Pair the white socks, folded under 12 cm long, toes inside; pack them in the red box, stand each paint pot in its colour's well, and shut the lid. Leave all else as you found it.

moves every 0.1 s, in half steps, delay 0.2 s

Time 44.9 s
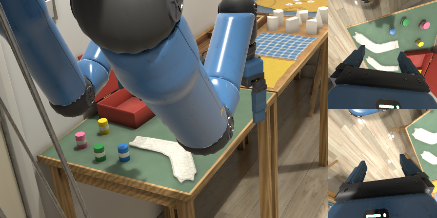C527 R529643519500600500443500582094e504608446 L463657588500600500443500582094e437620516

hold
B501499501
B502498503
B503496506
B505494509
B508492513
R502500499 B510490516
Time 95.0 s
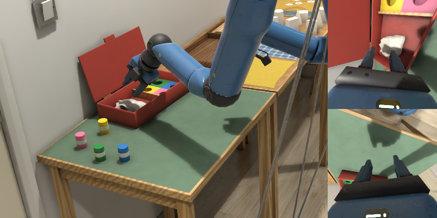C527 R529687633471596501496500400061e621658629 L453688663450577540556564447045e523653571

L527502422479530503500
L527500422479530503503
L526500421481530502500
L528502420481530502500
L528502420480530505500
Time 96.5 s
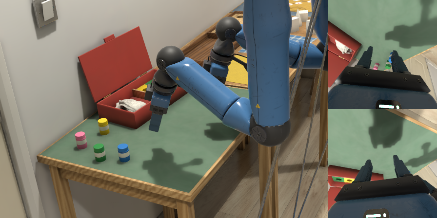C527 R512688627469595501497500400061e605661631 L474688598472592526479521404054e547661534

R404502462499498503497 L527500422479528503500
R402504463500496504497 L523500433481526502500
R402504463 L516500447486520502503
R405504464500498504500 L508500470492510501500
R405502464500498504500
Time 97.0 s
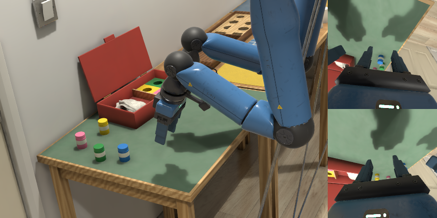C527 R486689617467594500500500400058e580660628 L481687577475595517453503412054e559660527

R403504465500498504500
R402504463500496504500
R404504462
R405502464500496504500
R405502464
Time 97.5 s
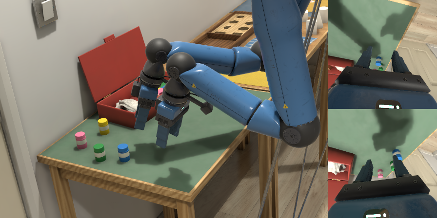C527 R459691606464593499502500400058e557652622 L482687574475596515449500414057e561659526

R410504466500498504500
R424502473
R447502480499498503500
R474500490
hold
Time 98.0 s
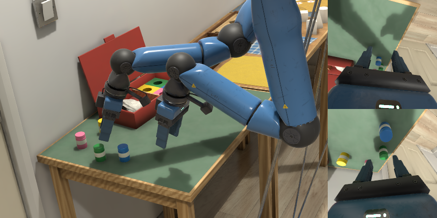C527 R433692597462592499505500400058e532632615 L482687573475596515449500414057e561659526

hold
hold
R499504503500500500493
R499526503
R500548504498500501487
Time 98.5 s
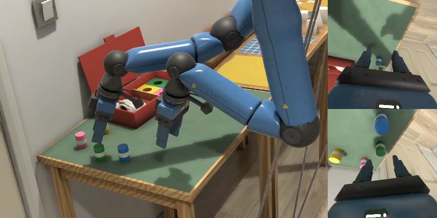C527 R431692596461592498505500400058e531631615 L482687574475596515449500414057e561659526

R502554504
R501546502
R500526500
hold
hold
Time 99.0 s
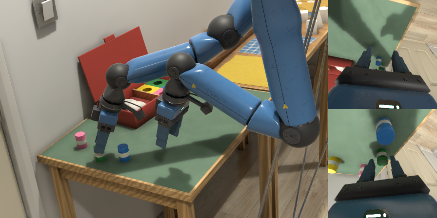C527 R431703597461592497505499400045e529629615 L482687574475596515449500414057e561659526

R502500499500500500480
hold
hold
hold
hold
hold
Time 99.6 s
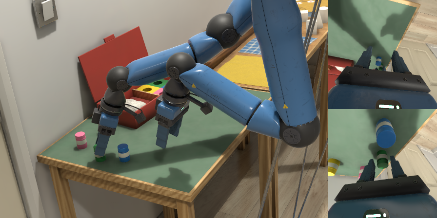C527 R431704597461592497505499400043e529628615 L482687574475596515449500414057e561659526

hold
R501498502500500500491
hold
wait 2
R499472498
R500440500
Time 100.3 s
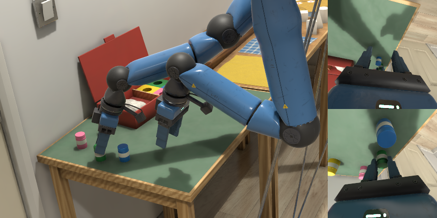C527 R431704597461592497505499400031e529629615 L482687574475596515449500414057e561659526

R504420509
R509418525502502499500
R517442552502512499500
R526474578500520500500
R532494595500524500500
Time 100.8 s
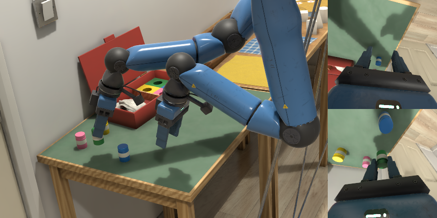C527 R432688599461592498505500400031e533633617 L482687573475596515449500414057e561659526

R534500601500524500500
R534502601500524500500
R535502598500524500500
R535502598502524499500
R535502598502522499500
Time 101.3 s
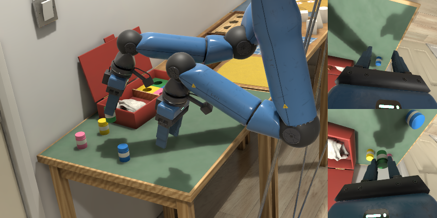C527 R440685624461592506484499401031e542643626 L482687574475596515449500414057e561659526

R535502598499522498500
R535502598500524500500
R535500598502524499500
R535500598502522499500
R533500599500522500500
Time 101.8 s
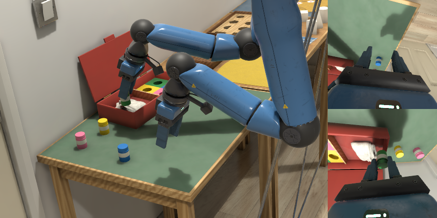C527 R450686651464592514463499407031e549648635 L482687574475596515449500414057e561659526

R535502598500522500500
R535500598502524499500
R535500598502524499500
R534500596500522500500
R536500596500522500500
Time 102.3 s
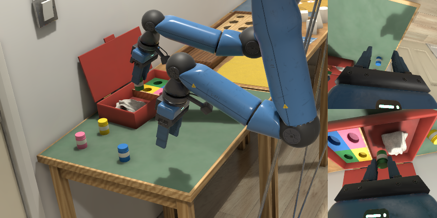C527 R461686681469592523441500419031e554649645 L482687574475596515449500414057e561659526

R536498596500522500500
R534500590500522500500
R527500575502518499500
R521498556502514499500
R511498530
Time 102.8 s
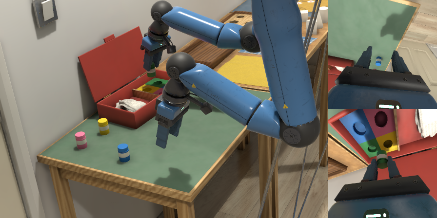C527 R471686706474592528426499433031e555648654 L482687574475596515449500414057e561659526

hold
hold
hold
R502522495
R505544491
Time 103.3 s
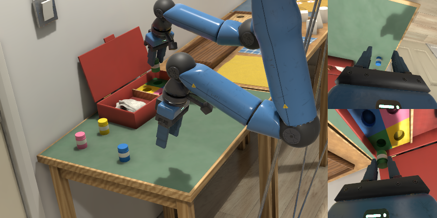C527 R473686712475592530423500436031e555647655 L482687574475596515449500414057e561659526

R505546491
R504538494
R503532497
R502526499
R500526500
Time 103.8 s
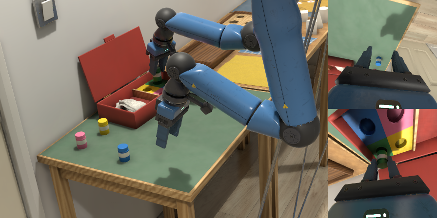C527 R473696710475592530423500436031e557649653 L482687574475596515449500414057e561659526

R503530497
R501520497
hold
hold
R501498497500500500510
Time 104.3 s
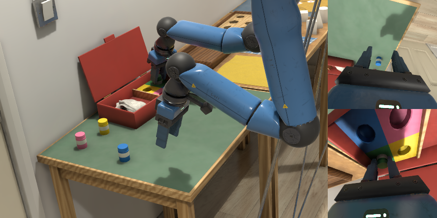C527 R473702710475592530423500436031e557649653 L482687574475596515449500414057e561659526

R501500497500500500507
hold
R502498499
R500492500
R500468500
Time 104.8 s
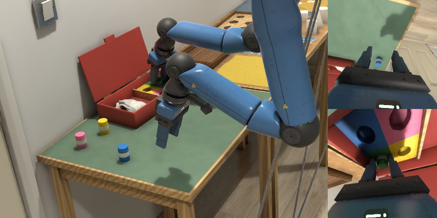C527 R473703710475592530423500436038e558649653 L482687574475596515449500414057e561659526

R497444497
R487438480500494500500
R473448455499486498504
R460472430499476498500
R448494414499472498507
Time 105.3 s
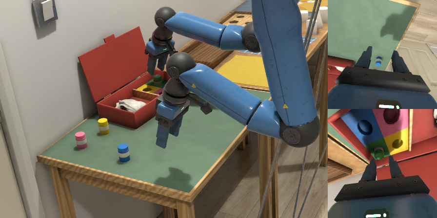C527 R471691707474592529425500433038e557649653 L482687574475596515449500414057e561659526

R445504406499470498500
R444504405497468499509
R445504406497468499500
R444504405499468498500
R444504405499470498500
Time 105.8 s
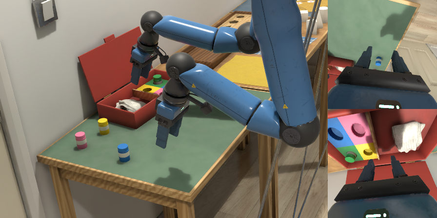C527 R455690680468593519449500414047e550647645 L482687574475596515449500414057e561659526

R445502406497470499505
R447502406497468499500
R447504406499468498500
R447504407499470498500
R449502411498472501504
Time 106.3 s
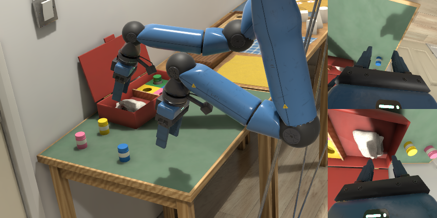C527 R441691657466594510474500403052e541642640 L482687574475596515449500414057e561659526

R457502425498476501500
R468500444499482498500
R482498471500490500500
hold
hold
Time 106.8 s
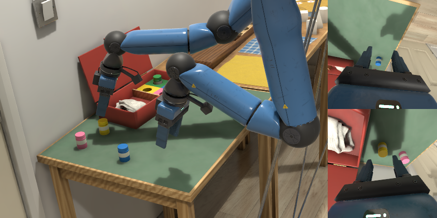C527 R430692636466594502496500400056e529631633 L482687573475596515449500414057e561659526

hold
R500500500
R500504500500500500494
R500526500
R500548500500500500488
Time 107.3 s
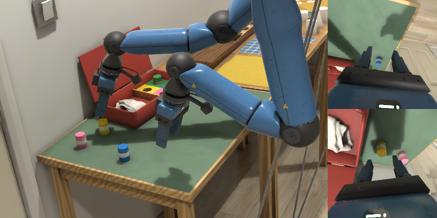C527 R430692637466594501496500400056e530631633 L482687574475596515449500414057e561659526

R501554502
R501546502
R502526499
hold
hold
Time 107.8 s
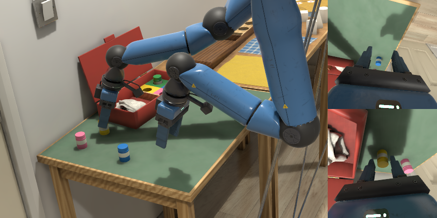C527 R430704637466594501496500400044e527629633 L482687574475596515449500414057e561659526

R500500500500500500480
hold
hold
hold
hold
